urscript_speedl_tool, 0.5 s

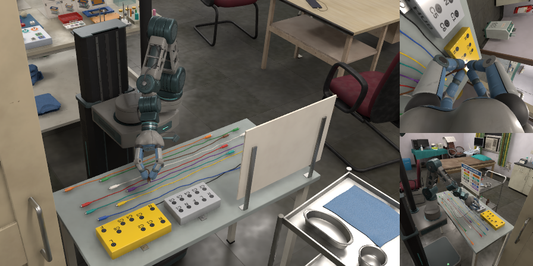R -128 1148 1279, 4 64 -77, -69 -54 -49, 14, tips 0 -18 157, 14 0 155, 0 15 155, -18 0 157. Base. Camera 1289, 3 60 80, 100 -5 0

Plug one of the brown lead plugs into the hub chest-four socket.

speedl(in_tool([0.000, -0.012, 0.114, 0.01, 0.01, -0.03]), a=5)
rq_move(235)
set_thumb([0.000, 0.000, 0.000])
set_index([0.000, 0.000, 0.000])
set_middle([0.000, 0.000, 0.000])
set_ring([0.000, 0.000, 0.000])
set_base([0.000, 0.000, 0.000])
